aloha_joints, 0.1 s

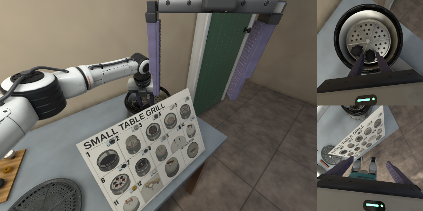R joints 138 16 -99 86 -45 98 -110, 371 -36 418, 0 0 -100, 0 -100 0, 128. L joints 89 11 -97 48 83 -72 41, 682 124 116, 28 1 -96, 4 -100 0, 46. Torso joints 332. Base. Camera 155 9 552, 77 8 -64, 10 -99 0
[1.561, 0.198, -1.687, 0.840, 1.457, -1.260, 0.720, 0.36, 2.403, 0.279, -1.726, 1.502, -0.780, 1.717, -1.923, 1.00, 0.332, 0.000, 0.000, 0.000]

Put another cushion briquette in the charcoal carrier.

[1.627, 0.263, -1.678, 0.932, 1.484, -1.326, 0.752, 0.36, 2.404, 0.277, -1.725, 1.500, -0.779, 1.719, -1.923, 1.00, 0.332, 0.000, 0.000, 0.000]
